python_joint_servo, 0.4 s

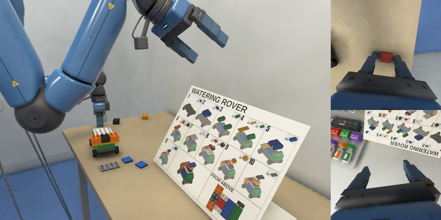R joints 4 12 141 0 -98 -32, 551 -249 410, 81 -6 -58, -25 86 -44, 94. L joints 19 -15 107 0 -92 -20, 322 300 16, -1 0 -100, 2 100 0, 52. Torso joints 741. Base. Camera 293 -762 449, 29 90 -32, 95 -30 3
right.servo_j([0.070, 0.201, 2.453, -0.002, -1.702, -0.564])
right.gripper.move(0.094)
left.servo_j([0.336, -0.270, 1.876, -0.001, -1.611, -0.352])
left.gripper.move(0.052)
torso.move(0.741)
base.move(0.000, 0.000, 0.000)

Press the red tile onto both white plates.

left.servo_j([0.336, -0.270, 1.877, -0.001, -1.612, -0.352])
left.gripper.move(0.013)
